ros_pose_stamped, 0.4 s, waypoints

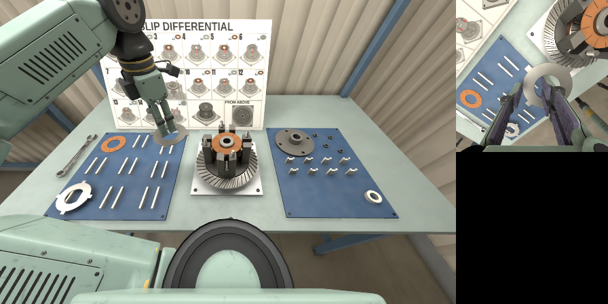R 569 185 178, 0 1 -100, -71 -71 -1, 34. Base. Head 0 50. Camera 233 0 458, 64 0 -77, 0 -100 0
pose: {position: {x: 0.5691, y: 0.1848, z: 0.1785}, orientation: {x: -0.924, y: 0.382, z: 0.001, w: 0.004}}
gripper: {position: 0.0345}
base: {forward: 0.0000, left: 0.0000, turn_left: 0.000}
head: {pan: 0.001, tilt: 0.873}

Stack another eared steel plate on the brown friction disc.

pose: {position: {x: 0.5691, y: 0.0648, z: 0.1885}, orientation: {x: -0.922, y: 0.387, z: -0.001, w: 0.001}}
gripper: {position: 0.0285}
base: {forward: -0.0002, left: 0.0003, turn_left: 0.000}
head: {pan: -0.004, tilt: 0.871}
